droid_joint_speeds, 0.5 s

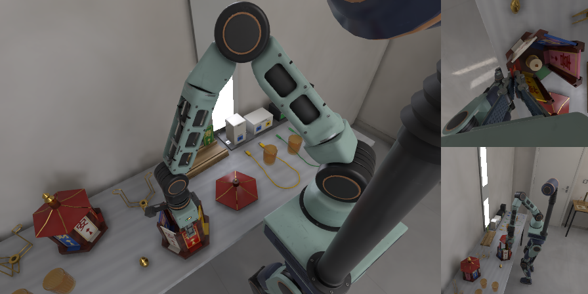R joints -27 38 32 123 -41 29 1, 261 325 141, 0 1 -100, 100 -1 0, 2. Torso joints 432. Base. Camera -113 389 873, 61 -34 -71, -54 -84 -7

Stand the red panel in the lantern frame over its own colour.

[0.00, 0.00, 0.00, 0.00, 0.00, 0.00, 0.00, 0.78, 0.000, 0.000, 0.000, 0.000]
